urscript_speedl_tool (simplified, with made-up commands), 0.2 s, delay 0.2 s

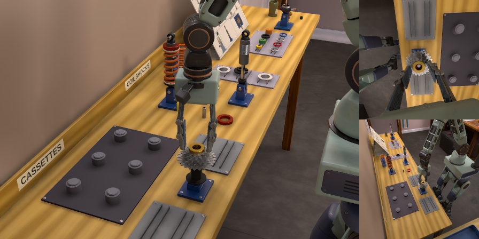R 38 660 969, 0 100 0, -99 0 17, 52. Base. Camera 806, 0 53 85, 100 0 0

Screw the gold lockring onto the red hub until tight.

speedl(in_tool([0.000, -0.001, 0.003, 0.01, -0.01, -2.07]), a=5)
rq_move(171)
set_base([0.000, 0.000, 0.00])
